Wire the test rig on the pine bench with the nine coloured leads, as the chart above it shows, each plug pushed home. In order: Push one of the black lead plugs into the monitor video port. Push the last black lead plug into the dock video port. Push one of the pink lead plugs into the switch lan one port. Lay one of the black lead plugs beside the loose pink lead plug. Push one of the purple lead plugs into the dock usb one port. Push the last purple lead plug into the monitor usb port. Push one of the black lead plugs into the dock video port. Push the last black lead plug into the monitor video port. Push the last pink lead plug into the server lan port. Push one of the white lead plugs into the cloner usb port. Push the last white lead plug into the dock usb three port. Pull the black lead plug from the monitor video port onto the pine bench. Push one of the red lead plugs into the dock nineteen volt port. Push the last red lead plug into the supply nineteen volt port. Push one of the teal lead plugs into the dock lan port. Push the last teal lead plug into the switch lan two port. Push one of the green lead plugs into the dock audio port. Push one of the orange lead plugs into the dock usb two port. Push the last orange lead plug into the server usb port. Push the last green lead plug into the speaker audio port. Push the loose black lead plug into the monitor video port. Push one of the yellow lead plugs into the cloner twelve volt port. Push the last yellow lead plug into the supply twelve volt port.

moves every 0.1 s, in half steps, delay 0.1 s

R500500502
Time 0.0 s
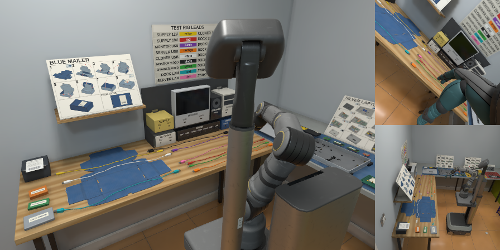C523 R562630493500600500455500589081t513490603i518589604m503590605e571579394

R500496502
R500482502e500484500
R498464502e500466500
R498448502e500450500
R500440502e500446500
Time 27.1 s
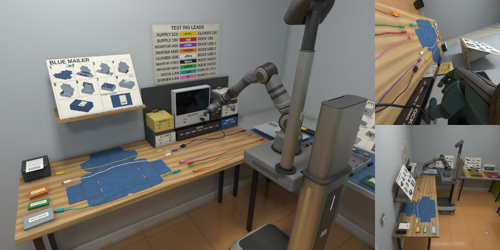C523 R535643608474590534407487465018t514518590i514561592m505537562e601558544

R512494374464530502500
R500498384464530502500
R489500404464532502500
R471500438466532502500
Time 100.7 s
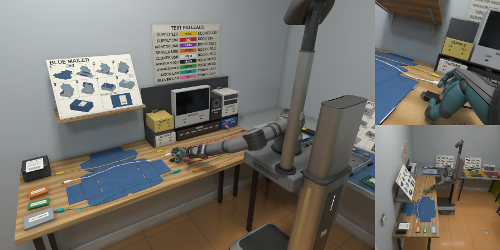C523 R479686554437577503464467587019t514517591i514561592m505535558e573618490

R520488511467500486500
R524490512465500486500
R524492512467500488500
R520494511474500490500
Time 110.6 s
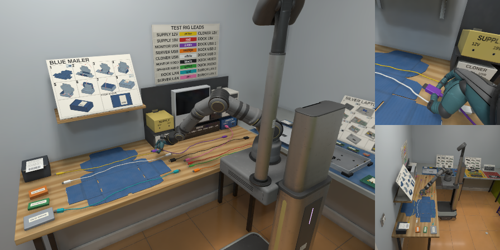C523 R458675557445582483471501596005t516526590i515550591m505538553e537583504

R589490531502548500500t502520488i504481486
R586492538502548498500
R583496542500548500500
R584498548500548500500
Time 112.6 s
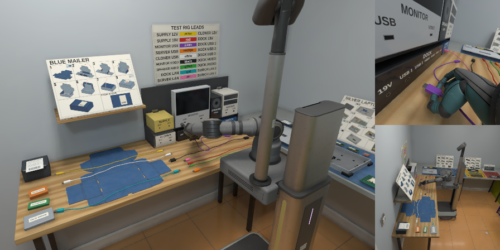C523 R509684609470582549585500552005t516526590i516550592m505538552e528617504

R486506533t502521488i504481486
R487504529t501517491i503484490
R491502518t500513494i502488493m500501499
R495500509t500509496i502491495
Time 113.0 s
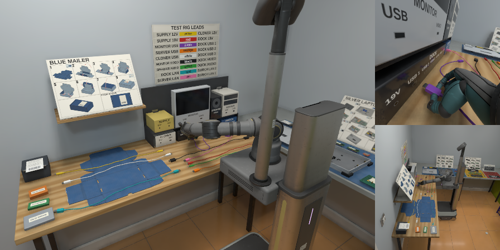C523 R506685614471582549586500550005t516526591i516550592m505538552e529620510

hold
Rm500500501
hold
hold
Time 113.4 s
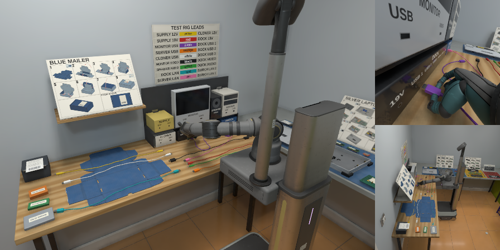C523 R506685615471582550586500551005t515526590i517550592m505539552e529620510

R501500504498502498500
R499500506495504497500
R498500511491508495500
R496500511491508495500
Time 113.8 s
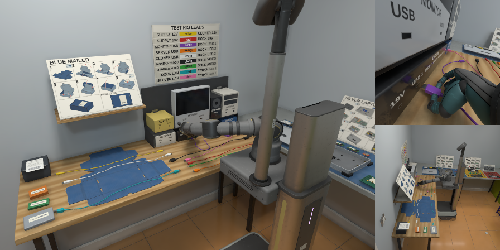C523 R506685615474584548587499549005t515526590i517550592m505538552e529620512

R494500513493506497500
R494500513496504499500
R493500516
R495500515
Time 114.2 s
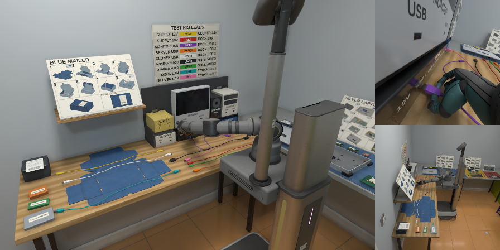C523 R504685618476586546589500546005t515526590i517550592m505538552e530621517

hold
Rt503510495i501490494
Rt503512494i501488492
Rt503514493i501486491
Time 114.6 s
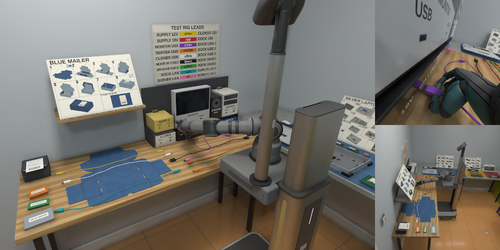C523 R504686618476586546589500546005t514526590i518550592m505538552e530621519

Rt503517491i501484489
Rt504519490i502482488
Rt505521488i503481486
hold
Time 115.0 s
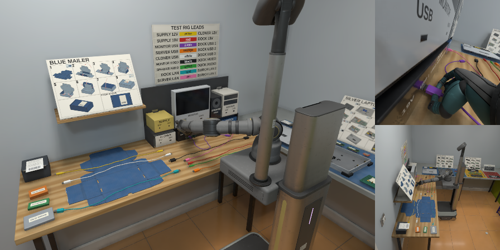C523 R504686618476585546589500546005t514526590i515550592m505538552e530621519

hold
hold
hold
hold
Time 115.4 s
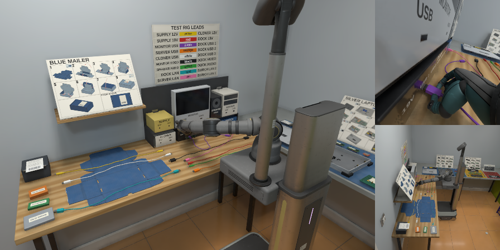C523 R504686618476585546589500546005t515526591i515550592m505538552e530621519

hold
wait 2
R501498506500502500500
R499498506502504502500
R497498509505506503500
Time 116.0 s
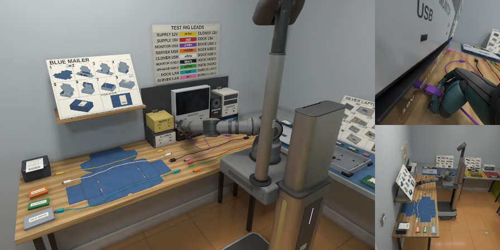C523 R504685618477585546589500545005t515526591i515550591m505538552e530621519

R494498511507508503500
R495498515507508503500
R495498515507508503500
R493498518505506503500
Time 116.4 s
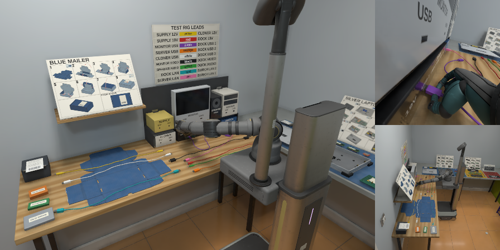C523 R503685619477583551591500541006t514526591i515550591m505538552e530623520

R493498518505506503500
R495498517
R497498515502504502500
R496498513502502502500
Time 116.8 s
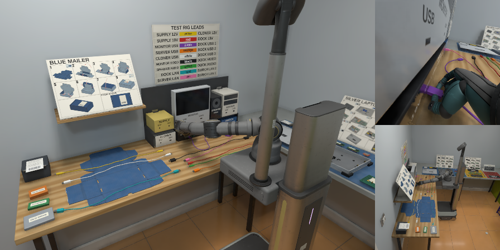C523 R502685621478582553592500538006t513526591i515550592m505538552e531625522

hold
hold
hold
hold
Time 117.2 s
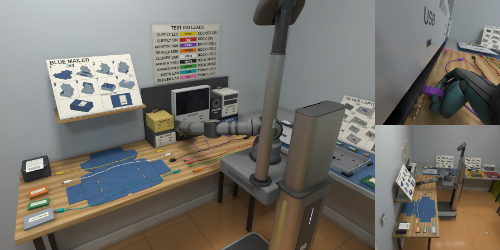C523 R502685621478581554593500538005t513526590i515550592m505538552e531625523

hold
R499500504
R500500502t506516491i503485490
R502500500t502506498i501494498
R502500500t500499500i500501500
R502500500t499498500
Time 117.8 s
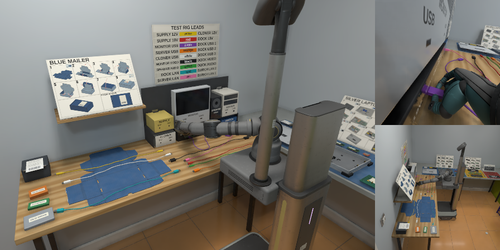C523 R502685621478581554593500538006t513526590i515551592m505538552e531625522

Rt499497500i499502500
Rt500497500i500503500
Rt500495500i499507499m500499501
Rt501497500m500499505
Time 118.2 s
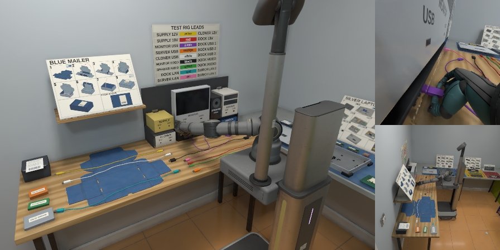C523 R502685621478581554593500538012t512522590i515555592m505538553e531625522

Ri499503500m500498506
Rm500499506
R502496500t501500500m500500505
R502482500500500498500m500500504
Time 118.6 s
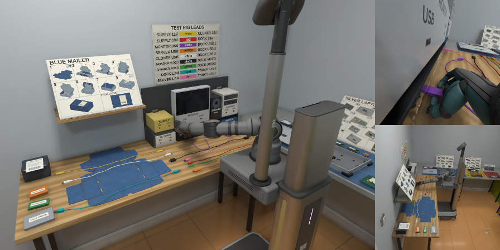C523 R502685621478581554593500538014t513520590i514558592m505536559e531625522

R504464497497498496500i500501500
R512440490493494493500
R520420478488490490500
R534402463483486483500
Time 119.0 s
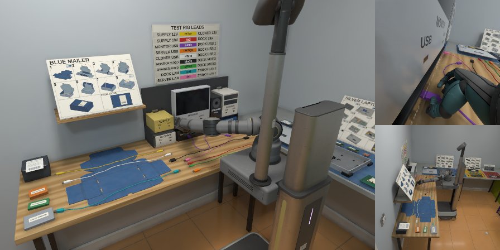C523 R504677619479584550591498541014t514520590i514559592m505536562e529618518

R545392453480482477500
R552388448475480472500
R556388447472478470500e513410449
R559396455472478468500e521416458
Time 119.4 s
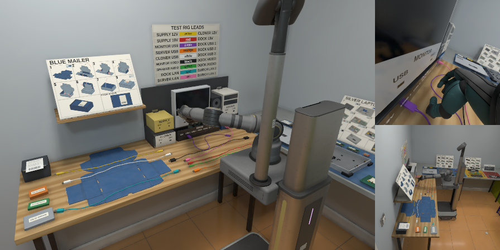C523 R512658610487592536585492552014t514520590i514559592m505536562e530600508

R567408468472478468500
R579428490472478468500
R592448512470478471500
R602474535470478471500
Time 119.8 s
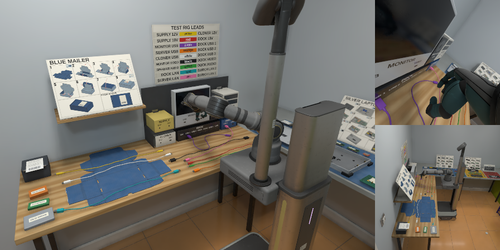C523 R525644606501598519574487565014t514520590i514559592m505536562e534588505

R609496552472476470500
R607518564472476468500
R600536572472476470500
R589556576472476470500
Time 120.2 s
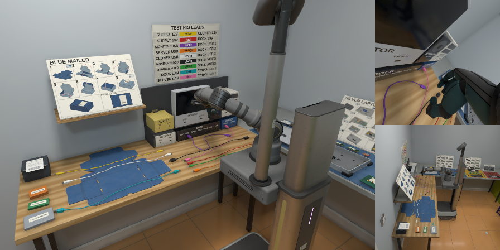C523 R544646615518598503562487578014t514520590i514559592m505536562e537584517

R581570579472476470500
R575580580472476470500
R571586579472476470500
R563598568475478472500
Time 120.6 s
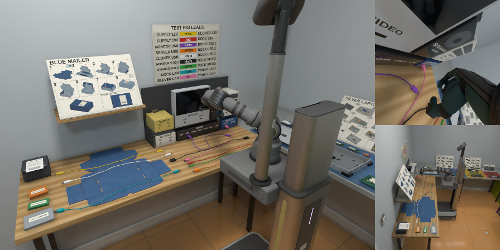C523 R559659628536593489548492588014t514520590i514559592m505536562e540592535

R555604555475478474500
R542604539480480479500
R531594525483484483500
R517574513490488488500
